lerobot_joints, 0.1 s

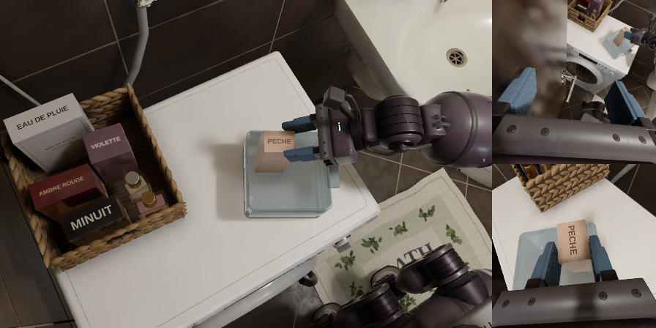R joints -36 18 38 125 -142 41 0, 265 -607 974, 78 -40 -48, -46 -89 0, 40. L joints 140 61 -109 143 41 -21 -88, 369 -33 1335, 37 -75 -54, -92 -40 -7, 94. Torso joints 309. Camera 527 -451 1643, -24 -22 -94, -87 49 11
{"right_j1.pos": -36.4, "right_j2.pos": 18.3, "right_j3.pos": 38.1, "right_j4.pos": 124.8, "right_j5.pos": -142.1, "right_j6.pos": 40.9, "right_j7.pos": 0.1, "right_grip.pos": 43, "left_j1.pos": 139.9, "left_j2.pos": 60.7, "left_j3.pos": -109.4, "left_j4.pos": 143.2, "left_j5.pos": 41.2, "left_j6.pos": -21.0, "left_j7.pos": -87.9, "left_grip.pos": 100, "t1.pos": 308.8}

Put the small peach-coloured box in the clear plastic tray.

{"right_j1.pos": -36.4, "right_j2.pos": 18.2, "right_j3.pos": 38.0, "right_j4.pos": 124.6, "right_j5.pos": -142.1, "right_j6.pos": 40.8, "right_j7.pos": 0.1, "right_grip.pos": 54, "left_j1.pos": 139.9, "left_j2.pos": 60.8, "left_j3.pos": -109.4, "left_j4.pos": 143.3, "left_j5.pos": 41.2, "left_j6.pos": -21.0, "left_j7.pos": -87.9, "left_grip.pos": 100, "t1.pos": 308.7}
